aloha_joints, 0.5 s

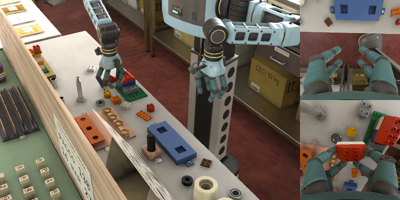R joints 94 27 -105 96 -88 76 69, 468 -75 93, 0 0 -100, -100 3 0, 58, tips 18 -35 131, 19 39 131, -19 15 127, -19 -16 128. L joints 95 84 -87 123 -85 96 -66, 381 340 195, 0 0 -100, -25 -97 0, 40, tips 19 28 131, 19 -28 131, -19 -28 131, -19 28 131. Torso joints 756. Base. Camera 1256 957 899, -57 -59 -57, -71 70 -2
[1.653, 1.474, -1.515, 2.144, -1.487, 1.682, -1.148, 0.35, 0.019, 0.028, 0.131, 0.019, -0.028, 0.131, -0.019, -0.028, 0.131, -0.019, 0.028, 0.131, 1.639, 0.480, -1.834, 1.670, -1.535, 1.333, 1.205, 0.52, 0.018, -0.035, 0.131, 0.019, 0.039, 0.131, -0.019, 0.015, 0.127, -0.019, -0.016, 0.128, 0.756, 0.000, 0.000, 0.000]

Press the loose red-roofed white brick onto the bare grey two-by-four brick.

[1.653, 1.472, -1.515, 2.142, -1.488, 1.681, -1.149, 0.35, 0.019, 0.028, 0.131, 0.019, -0.028, 0.131, -0.019, -0.028, 0.131, -0.019, 0.027, 0.130, 1.639, 0.477, -1.853, 1.953, -1.608, 1.315, 1.705, 0.38, 0.018, -0.023, 0.129, 0.019, 0.018, 0.128, -0.019, 0.015, 0.127, -0.019, -0.016, 0.128, 0.756, 0.000, 0.000, 0.000]
